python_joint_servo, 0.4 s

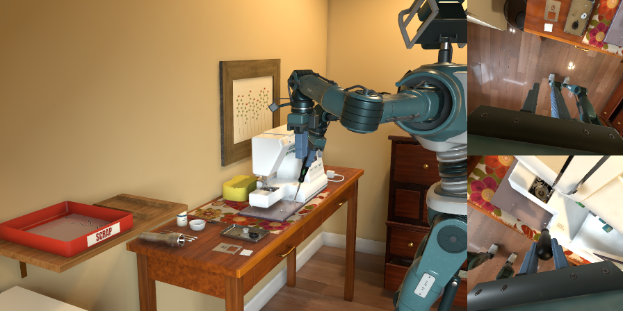R joints 72 36 -83 99 -121 82 -162, 520 -145 956, 30 -3 -95, 68 -70 23, 25. L joints 92 77 -80 122 97 -100 46, 359 328 1095, 1 0 -100, 1 -100 0, 24. Torso joints 467. Base. Camera -138 1598 1382, 48 -85 -21, -87 -49 -2
right.servo_j([1.258, 0.629, -1.440, 1.727, -2.109, 1.439, -2.835])
right.gripper.move(0.025)
left.servo_j([1.607, 1.347, -1.394, 2.137, 1.692, -1.738, 0.808])
left.gripper.move(0.024)
torso.move(0.467)
base.move(0.000, 0.000, 0.000)

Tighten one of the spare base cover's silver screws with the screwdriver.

right.servo_j([1.256, 0.625, -1.442, 1.716, -2.111, 1.434, -2.840])
right.gripper.move(0.000)
left.gripper.move(0.025)
